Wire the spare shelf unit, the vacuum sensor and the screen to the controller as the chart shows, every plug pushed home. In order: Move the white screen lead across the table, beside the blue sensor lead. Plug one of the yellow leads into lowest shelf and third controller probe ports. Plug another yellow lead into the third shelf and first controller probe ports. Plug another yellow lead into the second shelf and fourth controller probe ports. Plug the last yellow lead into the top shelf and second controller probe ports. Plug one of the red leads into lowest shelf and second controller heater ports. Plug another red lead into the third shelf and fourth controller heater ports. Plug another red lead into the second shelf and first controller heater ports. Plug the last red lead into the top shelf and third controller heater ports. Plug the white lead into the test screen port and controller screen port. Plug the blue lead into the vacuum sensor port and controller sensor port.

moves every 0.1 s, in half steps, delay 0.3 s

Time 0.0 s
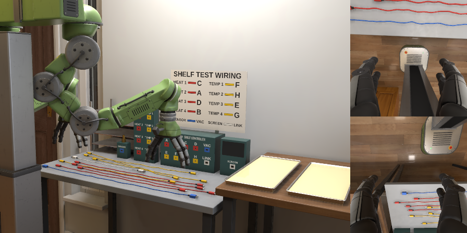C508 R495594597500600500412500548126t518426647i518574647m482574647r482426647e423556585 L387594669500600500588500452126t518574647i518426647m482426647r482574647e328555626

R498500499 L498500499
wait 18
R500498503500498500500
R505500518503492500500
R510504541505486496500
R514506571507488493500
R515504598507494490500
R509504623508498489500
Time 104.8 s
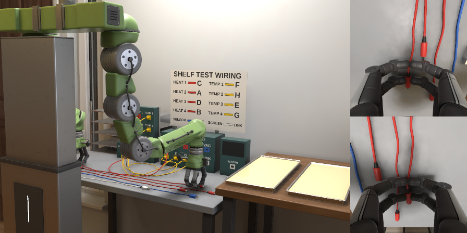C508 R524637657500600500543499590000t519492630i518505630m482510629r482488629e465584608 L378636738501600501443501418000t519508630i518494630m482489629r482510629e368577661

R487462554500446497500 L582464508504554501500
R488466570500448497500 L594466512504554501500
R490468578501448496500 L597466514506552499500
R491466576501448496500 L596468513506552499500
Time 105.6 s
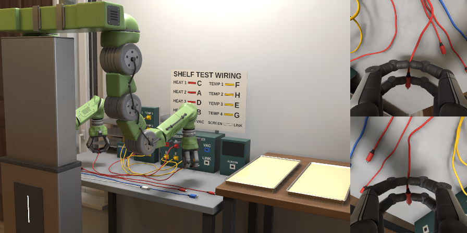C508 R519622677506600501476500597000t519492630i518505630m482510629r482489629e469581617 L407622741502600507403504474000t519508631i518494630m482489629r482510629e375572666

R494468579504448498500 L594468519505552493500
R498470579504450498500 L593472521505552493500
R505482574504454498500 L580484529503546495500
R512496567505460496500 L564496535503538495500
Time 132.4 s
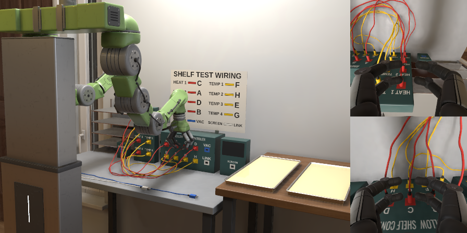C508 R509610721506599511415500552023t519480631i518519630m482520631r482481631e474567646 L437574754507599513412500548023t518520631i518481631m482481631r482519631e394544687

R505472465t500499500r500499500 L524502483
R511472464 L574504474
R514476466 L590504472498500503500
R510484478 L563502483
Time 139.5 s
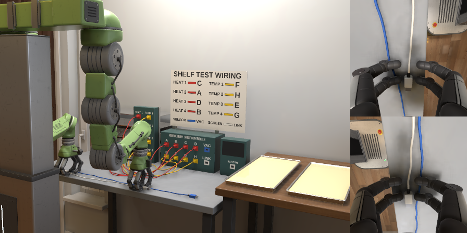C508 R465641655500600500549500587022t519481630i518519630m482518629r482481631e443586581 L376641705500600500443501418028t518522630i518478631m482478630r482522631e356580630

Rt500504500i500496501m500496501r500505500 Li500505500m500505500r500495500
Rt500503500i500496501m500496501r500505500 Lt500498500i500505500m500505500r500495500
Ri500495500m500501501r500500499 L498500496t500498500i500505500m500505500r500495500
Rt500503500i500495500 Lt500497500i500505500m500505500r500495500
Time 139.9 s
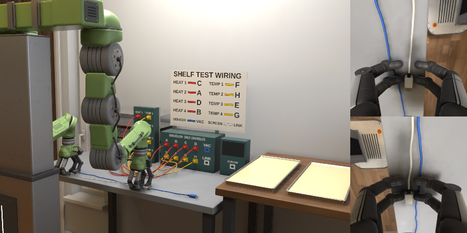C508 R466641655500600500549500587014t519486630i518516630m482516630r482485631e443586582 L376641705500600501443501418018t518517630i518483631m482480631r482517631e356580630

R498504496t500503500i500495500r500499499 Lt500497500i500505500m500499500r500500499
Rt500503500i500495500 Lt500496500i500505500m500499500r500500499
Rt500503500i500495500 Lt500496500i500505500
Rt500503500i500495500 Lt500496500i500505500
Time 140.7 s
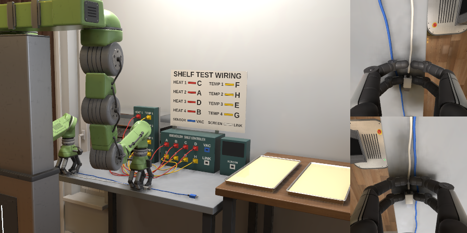C508 R466641655500600500549500587000t519492631i518508631m482517630r482485631e443586582 L376641705500600500443501418001t518510631i518493631m482483630r482514631e356580630

Rt500501498i500496498m500498500r500503499 Lt500496496i500507495m500506497r500494497
Rt500504496i500490494m500492497r500509496 Lt500492494i500513491m500512494r500488494
Rt500508494i500485491m500487494r500513493 Lt500490493i500516489m500515492r500485492
Rt500509493i500484490m500486493r500513492
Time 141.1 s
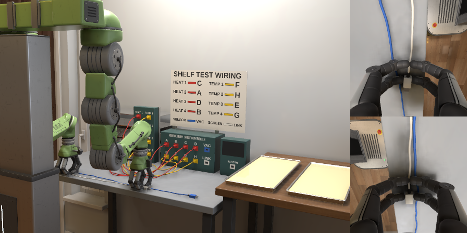C508 R465641655500600500549500587000t519494631i518509631m482517630r482485631e443586582 L376641705501600500444501417000t518509632i518494632m482483630r482514631e356580630

Rt500509494m500487494r500512493
hold
hold
hold
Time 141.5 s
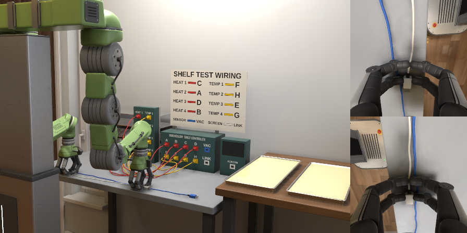C508 R466641655500600500549500587000t519494630i518508630m482515629r482487630e443586582 L376641705501600500443501418000t518509631i518495631m482484629r482512630e356580630

hold
Lm500513494
hold
R498502496500500500500
R500496497 L501488498500502500500
R498488499 L501474498500510500500
R499480502500496500500 L507466500502526501500
R499476504501490498500 L512464501502544501500
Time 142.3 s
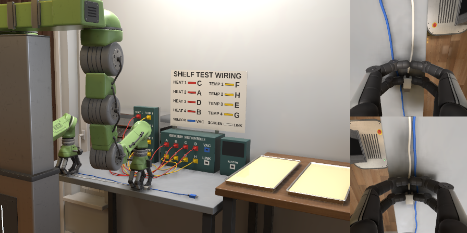C508 R465641655500600500549500587000t519494630i518508631m482515629r482487630e443587581 L376641705500600500443500418000t518509631i518495631m482484629r482512630e356580630

R497474508500480497500 L517464500502552501500
R496472512498474496500 L522464496503554502500
R498470513498470496500 L530466489503554502500
R504470512498470496500 L537466482503554502500
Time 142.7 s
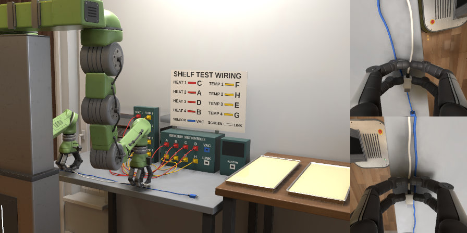C508 R465638655501600500546499589000t519494630i518508631m482515629r482487630e443586582 L377635705500600501430501428000t518509631i518495631m482484629r482512630e356579630

R509468511500470497500 L543466476503554502500
R515464510500470497500e504494512 L547466472502554501500e501482491
R521460508500468497500e507494522 L549466471503554500500
R530456506498468496500e508494523 L551466472503554500500
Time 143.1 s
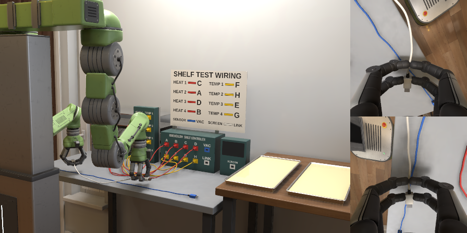C508 R466631659504600500525500597000t519494630i518508631m482515629r482487630e444585587 L384627703499600504406501465000t518509631i518495631m482484629r482512630e357576629

R535458505498470496500e512496525 L553468473503554500500
R541460504501470496500 L557468471503554500500
R549470500501470496500 L562468467503554500500
R556480493501470496500 L570466463503554500500
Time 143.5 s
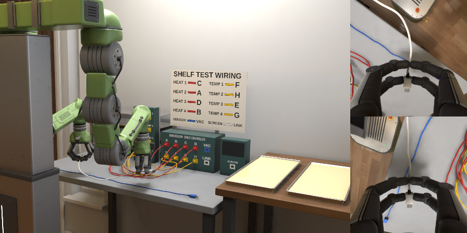C508 R471623660506600500503500600000t519494630i518508631m482515629r482487630e446584591 L394620697501600506400500503000t518509631i518495631m482484629r482512630e357573628

R562490487500474497500 L580468458502552497500
R565500484500478497500 L590470455502548497500
R565510484501480496500 L595472451501544498500
R561516482501482496500 L598474451501538498500
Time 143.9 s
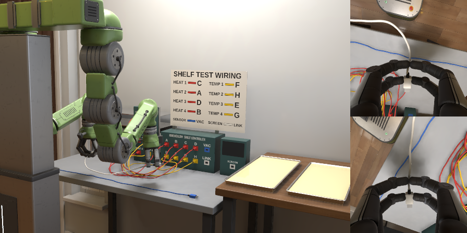C508 R481617660508600502482499598000t519494630i518508631m482515629r482487630e448583593 L408614691503600508409500541000t518509631i518495631m482484629r482512630e359571629

R561518479501484496500 L598478451501536498500
R561518479500486497500 L598478451501536496500
R559520478501488498500 L598478451501536496500
R561520479502488497500 L598478451501534496500
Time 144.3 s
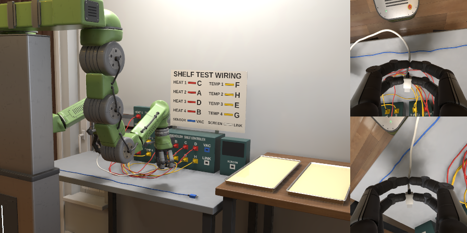C508 R493619658509600503469500595000t519494630i518508631m482515629r482487630e451583593 L425609683506600508423499564000t518509631i518495631m482484629r482512630e364569631

R561520479502486497500 L598478451500534497500
R555518480500486497500 L591478454500532497500
R535510488 L559484471500522497500
hold
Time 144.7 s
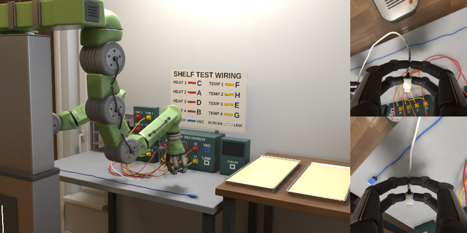C508 R506624654510599505460499592000t519494630i518508631m482515629r482487630e454583592 L446605673509599507442499581000t518509631i518495631m482484629r482512630e375566634

R497498498501500498500 L498498499
hold
hold
hold
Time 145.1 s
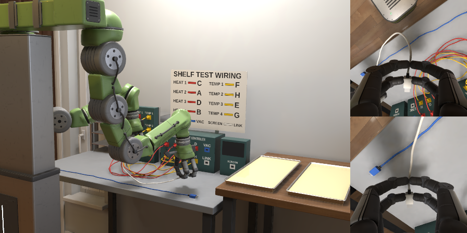C508 R514627651510599505455500589000t519494630i518508631m482515629r482487630e457582593 L459602667510599505455500589000t518509631i518495631m482484629r482512630e384563635

L500500500501500498500
B502498500
B510493500
B522486500
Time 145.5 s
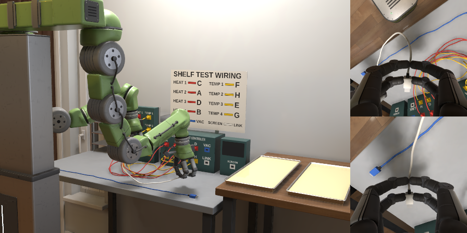C508 R514626651511599506455500589000t519494630i518508631m482515629r482487630e456583593 L459602667511599505455500589000t518509630i518495631m482484629r482512630e384564635

B533479500
B542472500
B549468500
B553466500
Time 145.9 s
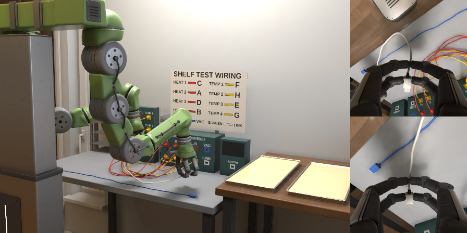C508 R517625653511599506455500589000t519494630i518508631m482515629r482487630e461583595 L462601668512599506455500589000t518509630i518495631m482484629r482512630e388564637

B553466500
B549468500
L491496496500500500500 B543472500
B534478500
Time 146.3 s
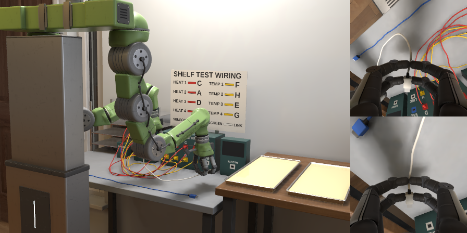C508 R541627666510599506455500589000t519494630i518508631m482515629r482487630e486583609 L487602681511599506455500589000t518509630i518495631m482484629r482512630e414564651

B524484500
B512492500
hold
hold
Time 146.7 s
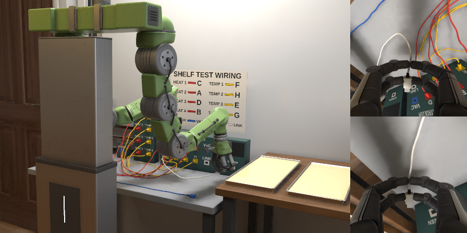C508 R559627675510599506455500589000t519494630i518508631m482515629r482487630e502583617 L504602691511599505455500589000t518509630i518495631m482484629r482512630e429564659

hold
L500500500
hold
hold
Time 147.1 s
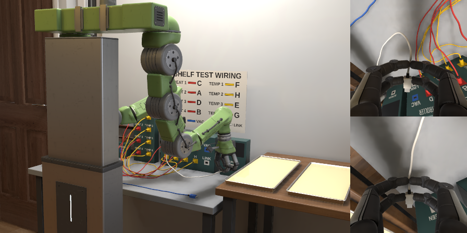C508 R560626676511599506455500589000t519494630i518508631m482515629r482487630e502583617 L505602691511599506455500589000t518509630i518495631m482484629r482512630e430564660

hold
hold
hold
hold
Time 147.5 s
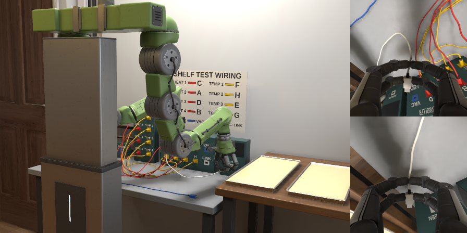C508 R561627676510599506455500589000t519494630i518508631m482515629r482487630e503583617 L506602692511599505455500589000t518509630i518495631m482484629r482512630e430564660

R492502511500478500500
R489506526500454500500
R496512537500442500500
R507514539501442498500
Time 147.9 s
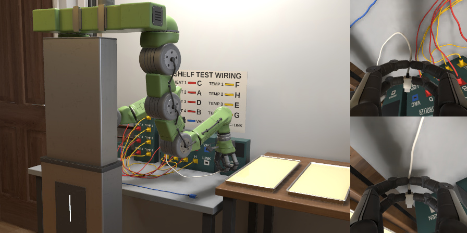C508 R560626676511599506454500589000t519494630i518508631m482515629r482487630e503583617 L505602691511599506455500589000t518509630i518495631m482484629r482512630e430564660

R513514538501448498500
R515512535501456498500
R510506524501472498500
R503502509501486498500
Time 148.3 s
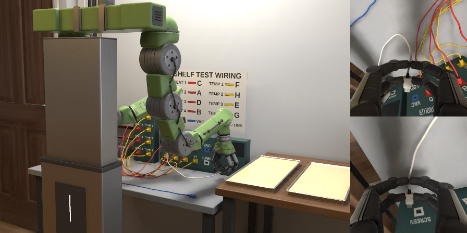C508 R560629684507599509423500564000t519494630i518508631m482515629r482487630e506581622 L505602691511599505455500589000t518509630i518495631m482484629r482512630e430564660

R499498502
hold
R498498499
R498500499500500500500
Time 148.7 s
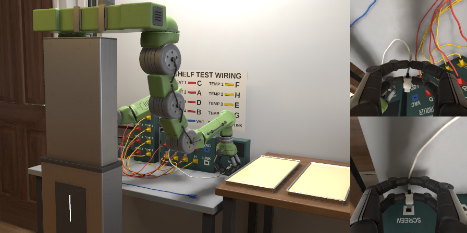C508 R562631688506599511413500549000t519494630i518508631m482515629r482487630e508580624 L505602691511599505455500589000t518509630i518495631m482484629r482512630e430564660

hold
hold
hold
hold
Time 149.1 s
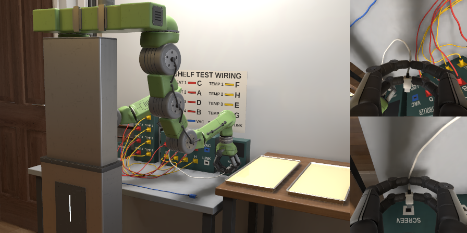C508 R562631688506599511413500549000t519494630i518508631m482515629r482487630e508580624 L505602691511599506455500589000t518509630i518495631m482484629r482512630e430564660

R496496499
hold
R497496500
hold
R497498500
hold
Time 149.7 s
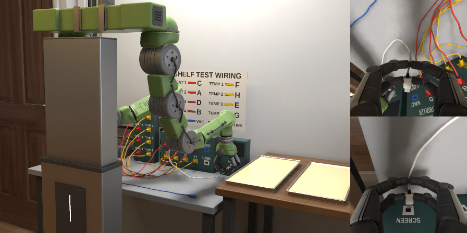C508 R562631688506599511413500549000t519494630i518508631m482515629r482487630e508580624 L505602691511599505455500589000t518509630i518495631m482484629r482512630e430564660

R502500504i500484489m500487493r500513492
R512500514m500486493
R516500519
R513496516
R506494512r500514492
R503490509i500483489
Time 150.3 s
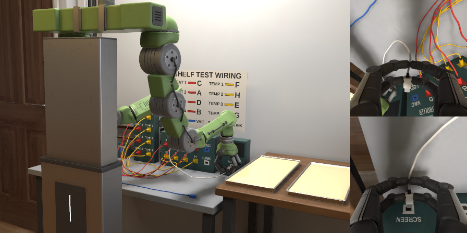C508 R564631690506599511413500549000t519494630i518508631m482515629r482487630e509579625 L505602691511599506455500589000t518509630i518495631m482484629r482512630e430564660

R505490511
R507492515t500510493
R507494517
R509494518
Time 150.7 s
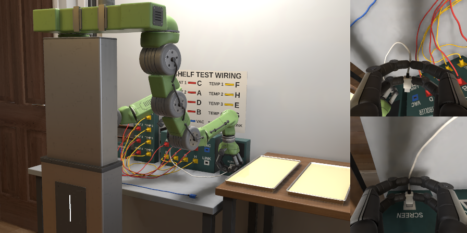C508 R566631692506599510413500549000t519494630i518508631m482515629r482487630e511578628 L505602691511599506455500589000t518509630i518495631m482484629r482512630e430564660

R509494518 L499500502
hold
R505494511
hold
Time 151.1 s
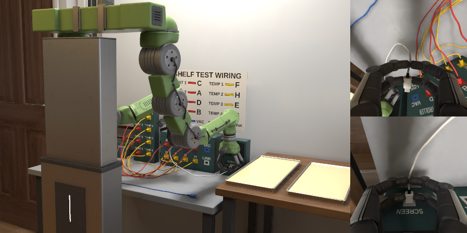C508 R567630694506599510413500549000t519494630i518508631m482515629r482487630e513576630 L505602691511599506455500589000t518509630i518495631m482484629r482512630e430564660

hold
R501496506t500507494i500486491m500488494r500512493
R499498502500500500500t500499497i500496495m500495497r500504497
R497498498t500488500i500509499m500503500r500495500
R495496494t500485501i500514500m500507501r500492501 L504504498500498500500
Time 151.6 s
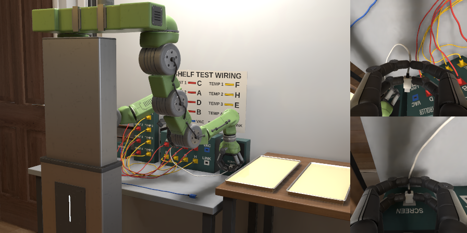C508 R567630694506599511413500549000t519494630i518508631m482515629r482487630e513577630 L505602691511599506455500589000t518509630i518495631m482484629r482512630e431564660

R489484480t500486502i500516502m500508502r500492502 L537524482500484500500
R483470461t500494500i500509501m500505501 L573548468500466500500
R481454450t500499500i500503501 L592566469500456500500
R483444447t500502500i500499500m500499500r500501500 L591572485501454498500
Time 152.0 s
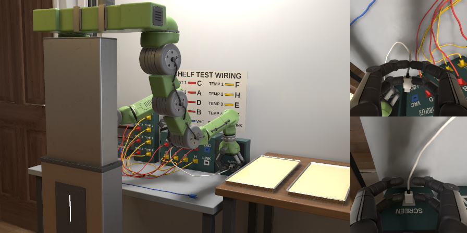C508 R566629693506599511413500549024t519479631i518519630m482520630r482480630e512577629 L508604691511599506451500587000t518509630i518495631m482484629r482512630e433564660

R487426445 L575578518500454497500
R491414443i500498500m500498500 L557578547501456496500
R493412437t500503499i500497499m500497499r500503499 L535564566501462496500
R495428426t500499500i500499500m500500501r500501500 L522546566501470496500
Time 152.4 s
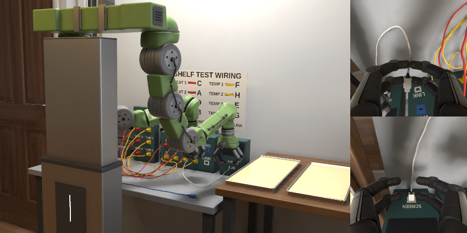C508 R563620684506599511413500549027t519479631i518522631m482522630r482478631e509579624 L525617687507599509430499571000t518509630i518495631m482484629r482512630e444564661

R494464411t499500500m500500501e476480457 L512530560501478496500e518490523
R493500405t500499500e465486449 L508520547500484497500e524476529
R494512432e472494466 L504510529e518478520
Rm500500499e491500489 L501502516501496498500e508484510
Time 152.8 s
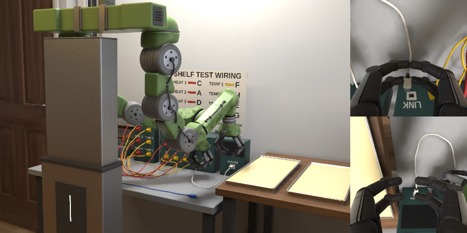C508 R563605668507599512413500549024t519480630i518520630m482520631r482480631e505577616 L532630701505599510413499550000t518509630i518495631m482484629r482512630e457559668

hold
hold
hold
hold
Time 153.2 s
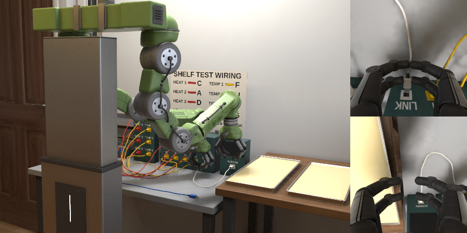C508 R562606659506599511413500549024t519480630i518520631m482520631r482480631e502576611 L533632705505599510411500546000t518509630i518495631m482484629r482512630e459556671

L497498498
hold
hold
hold
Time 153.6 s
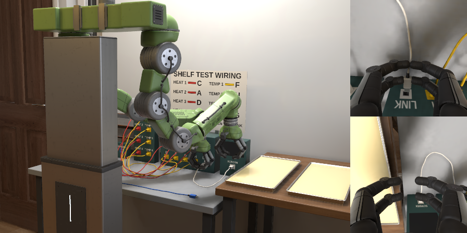C508 R562606659506599511413500549024t519480630i518520631m482520630r482480631e502576611 L533632706506599511411500546000t518509630i518495631m482484630r482512630e459557671

L503498507
L506496512t500490494i500516489m500514493r500486492
L508494513
L505496511
L503492509
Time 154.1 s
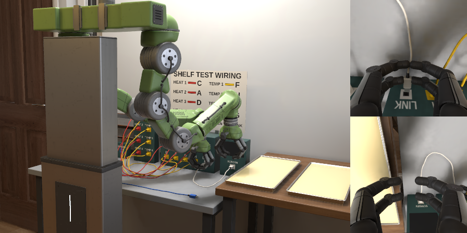C508 R562606659506599511413500549024t519480630i518520631m482520630r482480631e502576611 L534632706505599511411500547000t518509630i518495631m482484630r482512630e459556671

L503488509
L505490513
L506494516m500515492
L507494517
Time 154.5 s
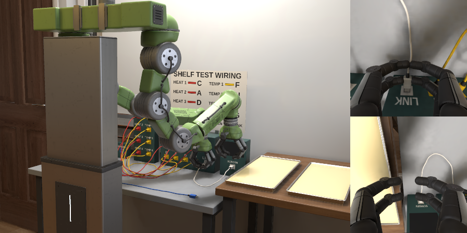C508 R562606659506599511413500549024t519480630i518520631m482520630r482480631e502576611 L535631709505599510411500547000t518509630i518495631m482484630r482512630e462552673

L508492520t500490493
L508494520
hold
L504496512501502498500
